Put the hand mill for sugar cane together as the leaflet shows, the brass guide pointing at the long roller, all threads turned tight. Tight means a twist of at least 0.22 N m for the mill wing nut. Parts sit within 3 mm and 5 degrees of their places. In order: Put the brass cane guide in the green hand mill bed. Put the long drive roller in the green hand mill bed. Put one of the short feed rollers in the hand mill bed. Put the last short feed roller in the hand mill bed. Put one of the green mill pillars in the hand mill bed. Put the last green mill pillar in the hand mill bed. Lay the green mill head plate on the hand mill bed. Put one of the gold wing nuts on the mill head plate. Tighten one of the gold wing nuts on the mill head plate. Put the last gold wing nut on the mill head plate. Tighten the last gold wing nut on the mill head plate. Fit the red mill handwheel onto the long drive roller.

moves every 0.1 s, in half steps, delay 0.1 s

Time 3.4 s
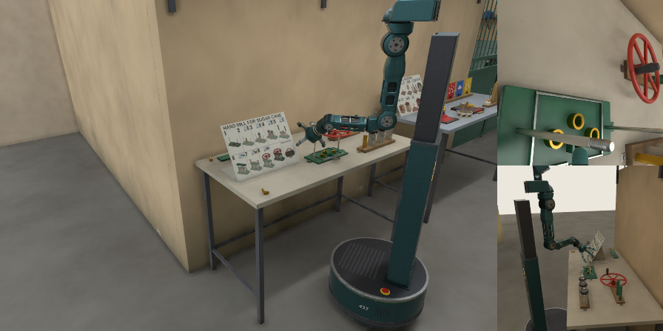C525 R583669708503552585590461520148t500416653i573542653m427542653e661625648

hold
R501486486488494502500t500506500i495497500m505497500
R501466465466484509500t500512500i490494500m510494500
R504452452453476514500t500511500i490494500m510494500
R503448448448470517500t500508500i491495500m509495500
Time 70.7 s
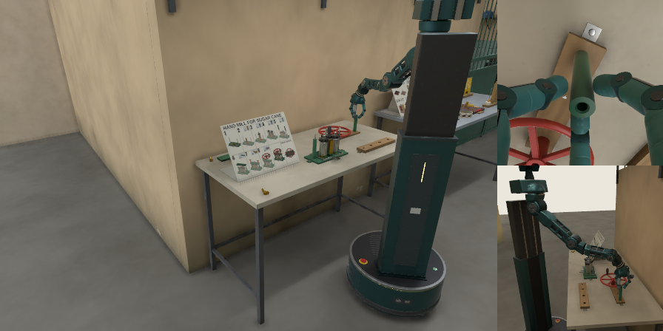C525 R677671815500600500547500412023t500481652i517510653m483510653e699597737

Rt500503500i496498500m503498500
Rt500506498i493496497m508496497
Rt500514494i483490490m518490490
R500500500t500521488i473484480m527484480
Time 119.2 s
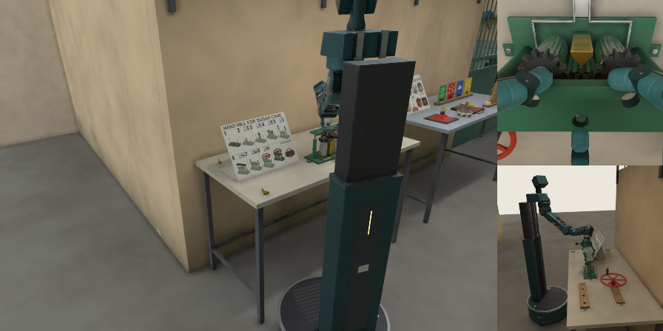C525 R610658713499600503400500492064t500464651i531518651m458524653e589609644

R500506500
hold
hold
hold
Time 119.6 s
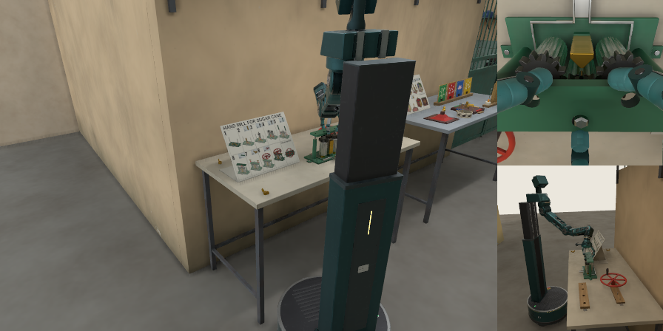C525 R610659713499600503400500492064t500464651i531518651m458524653e589610644

R500502500
R500510500
R500514500
R500512500
R500512500
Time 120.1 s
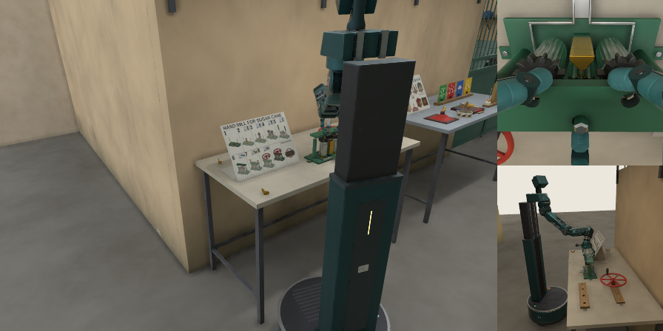C525 R610661713499600503400500492064t500464651i531518651m458524653e589610644

R500512500
R500518500
R500522500
hold
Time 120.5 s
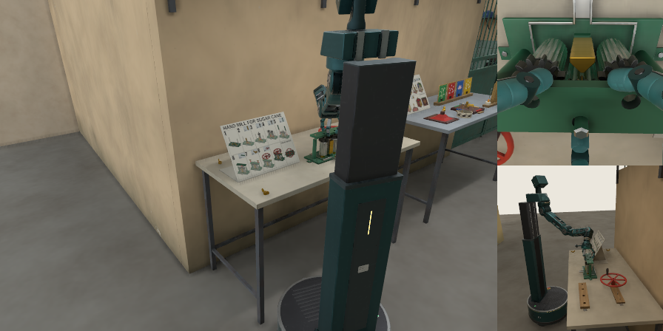C525 R611662713500600504400500492064t500464651i531518650m457525653e589610644

R498520501
hold
hold
R498506501
R498492501
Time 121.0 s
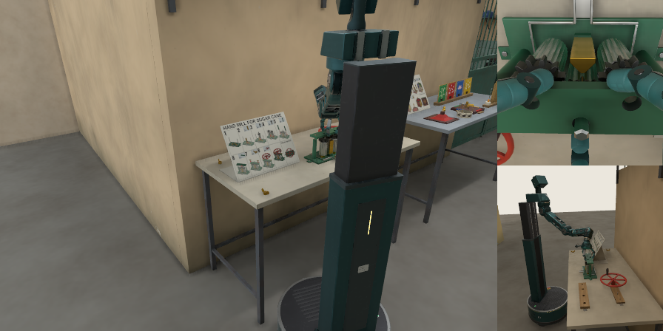C525 R611663713499600504400500492063t500465651i530518650m457525652e589610644

R498480501
R498468501
R500462500
R499462498
